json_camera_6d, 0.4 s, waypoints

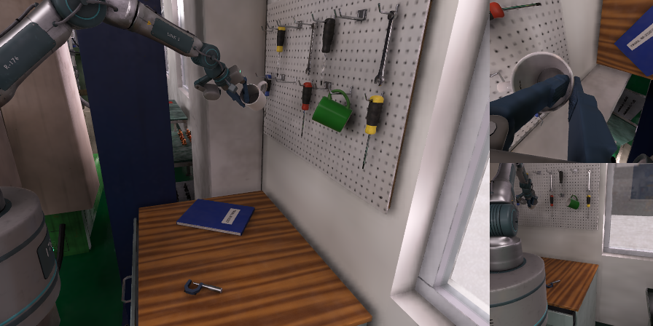R -5 -235 1141, 50 46 74, -85 44 30, 6. Camera 757, 1 -93 -35
{"arm": {"position": [-0.005, -0.235, 1.141], "rotation": [0.185, 0.776, -0.604, -0.849, 0.435, 0.300], "gripper": 0.006}}

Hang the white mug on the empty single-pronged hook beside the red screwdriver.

{"arm": {"position": [0.015, -0.270, 1.149], "rotation": [0.391, 0.641, -0.661, -0.748, 0.639, 0.177], "gripper": 0.000}}
